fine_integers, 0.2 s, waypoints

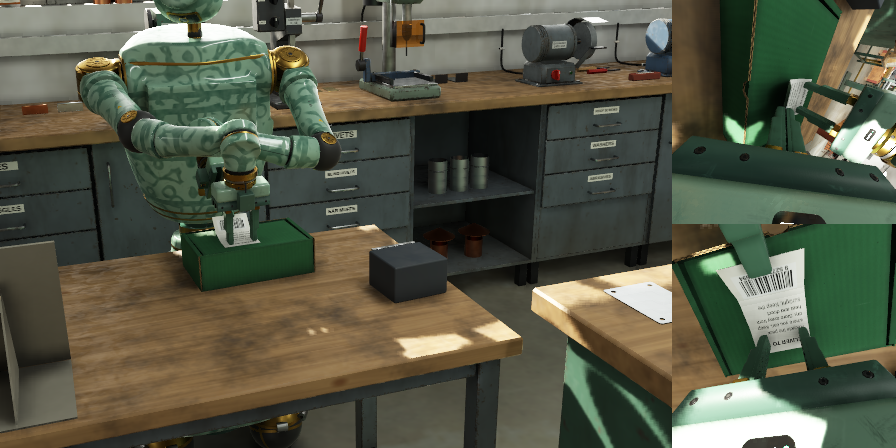R 598 -23 92, -15 1 -99, -5 100 2, 40. L 511 -31 115, 72 4 -70, 70 3 72, 0. Base. Camera 2147 -378 644, -89 32 -32, 35 94 -2
59824,-2322,9157,828,-29922,-198,3993,51061,-3082,11538,17144,18026,7710,10,0,0,0

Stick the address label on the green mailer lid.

59864,-2323,8403,816,-29936,-193,3974,51021,-3117,11535,17154,18024,7687,18,18,-4,-1
